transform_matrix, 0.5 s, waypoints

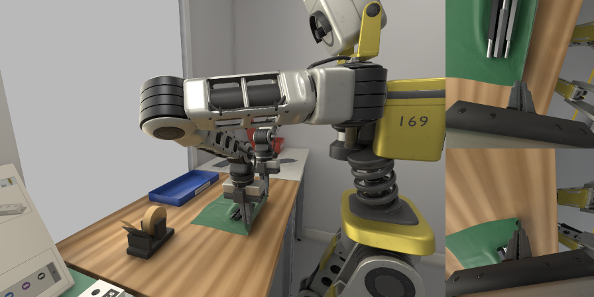R 296 -127 49, -8 12 -99, -100 -2 7, 2. L 285 87 46, -6 -12 -99, -100 -1 6, 2. Base. Camera 65 653 386, 45 -87 -20, -89 -46 -3
right matrix: 0.010 -0.997 -0.077 0.296 -0.993 -0.019 0.121 -0.127 -0.122 0.075 -0.990 0.049; gripper: 0.002
left matrix: 0.022 -0.998 -0.058 0.285 -0.992 -0.015 -0.122 0.087 0.121 0.060 -0.991 0.046; gripper: 0.002
base: 0.000 0.000 0.000

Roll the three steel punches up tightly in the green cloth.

right matrix: -0.004 -0.980 -0.198 0.354 -0.993 -0.020 0.120 -0.125 -0.121 0.197 -0.973 0.057; gripper: 0.004
left matrix: 0.037 -0.986 -0.165 0.339 -0.992 -0.017 -0.123 0.088 0.118 0.168 -0.979 0.066; gripper: 0.005
